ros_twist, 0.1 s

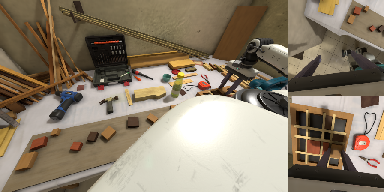R 63 -739 59, -1 -1 -100, 85 -53 0, 44. L 330 330 226, 1 0 -100, 0 -100 0, 128. Base. Camera 125 -59 464, 48 -51 -71, -73 -68 0

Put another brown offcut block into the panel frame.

right_twist: {linear: {x: 0.000, y: -0.002, z: -0.020}, angular: {x: 0.00, y: 0.00, z: 0.00}}
right_gripper: {position: 0.034}
left_twist: {linear: {x: 0.000, y: 0.000, z: 0.000}, angular: {x: 0.00, y: 0.00, z: 0.00}}
left_gripper: {position: 0.128}
cmd_vel: {linear: {x: 0.000, y: 0.000}, angular: {z: 0.00}}
